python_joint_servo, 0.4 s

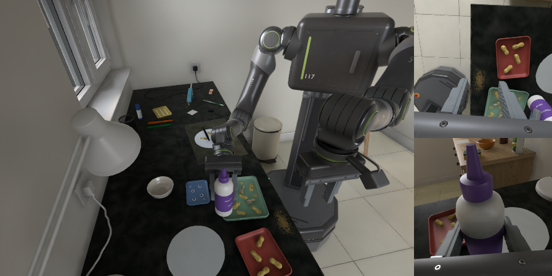R joints 19 14 95 36 -48 -21, 672 -216 137, 85 36 -39, 39 -92 0, 52. L joints 76 -7 39 9 -111 -122, 677 6 240, 0 0 -100, 54 -84 0, 44. Torso joints 691. Camera 1056 -58 632, -73 -38 -57, -43 90 -5
right.servo_j([0.328, 0.247, 1.656, 0.633, -0.846, -0.367])
right.gripper.move(0.052)
left.servo_j([1.333, -0.129, 0.682, 0.155, -1.935, -2.138])
left.gripper.move(0.044)
torso.move(0.691)

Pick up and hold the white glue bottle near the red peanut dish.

right.servo_j([0.411, 0.082, 1.540, 0.745, -0.931, -0.653])
right.gripper.move(0.047)
left.servo_j([1.339, -0.124, 0.674, 0.160, -1.933, -2.431])
